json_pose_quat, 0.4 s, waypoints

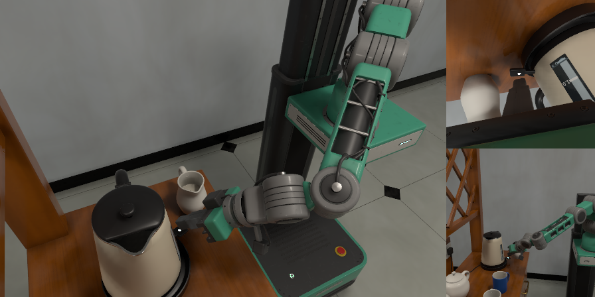R 174 -569 62, -54 -54 -65, 60 -79 16, 0. Camera 568 -686 663, -65 34 -68, 44 90 3
{"arm": {"position": [0.174, -0.569, 0.062], "rotation": [0.200, 0.871, 0.258, -0.367], "gripper": 0.000}}

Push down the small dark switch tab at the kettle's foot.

{"arm": {"position": [0.209, -0.535, 0.141], "rotation": [0.221, 0.852, 0.313, -0.357], "gripper": 0.040}}
